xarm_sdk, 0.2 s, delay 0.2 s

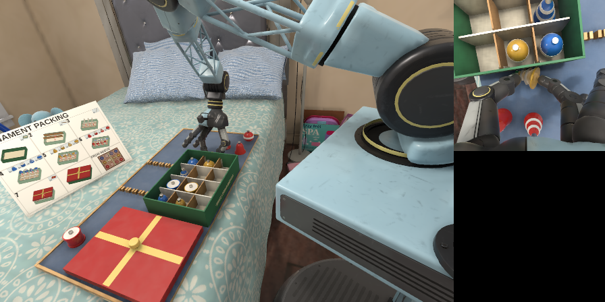R 663 -24 57, -12 37 -92, 98 21 -4, 33, tips 0 -29 176, 30 125 157, 0 27 178, -30 118 163. Base. Camera 9 462 570, 64 -55 -54, -70 -70 -12
arm.set_servo_cartesian([663.2, -24.0, 57.4, -177.4, -22.8, 101.0])
arm.set_gripper_position(186)
arm.move_thumb(0.0, -29.3, 176.1)
arm.move_index(30.3, 124.8, 156.7)
arm.move_middle(0.0, 27.3, 178.3)
arm.move_ring(-30.3, 118.3, 162.6)
base.move(0.0, 0.0, 0.0)

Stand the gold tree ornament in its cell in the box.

arm.set_servo_cartesian([663.2, -24.0, 57.0, -177.4, -22.7, 101.0])
arm.set_gripper_position(156)
arm.move_thumb(0.0, -25.4, 176.1)
arm.move_index(30.3, 124.9, 157.0)
arm.move_middle(0.0, 23.8, 178.2)
arm.move_ring(-30.3, 124.6, 156.9)
